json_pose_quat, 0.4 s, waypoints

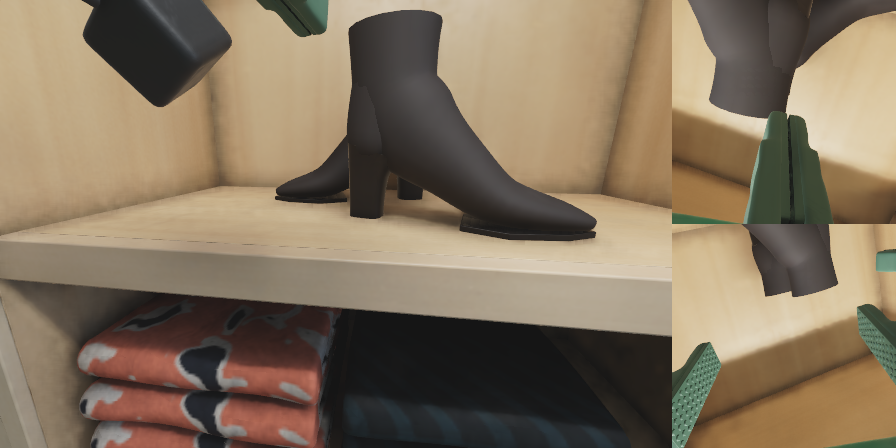R 415 -102 2017, 92 35 -17, -36 93 0, 104. L 514 66 1987, 96 -23 -17, 24 97 0, 0. Base. Head 10 14. Camera 292 16 1904, 96 16 -25, 17 -99 0
{"right": {"position": [0.415, -0.102, 2.017], "rotation": [0.632, -0.139, 0.753, 0.117], "gripper": 0.104}, "left": {"position": [0.514, 0.066, 1.987], "rotation": [0.639, 0.092, 0.760, -0.077], "gripper": 0.000}, "base": [0.000, 0.000, 0.000], "head": [0.168, 0.251]}

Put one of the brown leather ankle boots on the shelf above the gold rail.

{"left": {"position": [0.517, 0.054, 1.994], "rotation": [0.636, 0.115, 0.757, -0.096], "gripper": 0.040}, "head": [0.166, 0.252]}
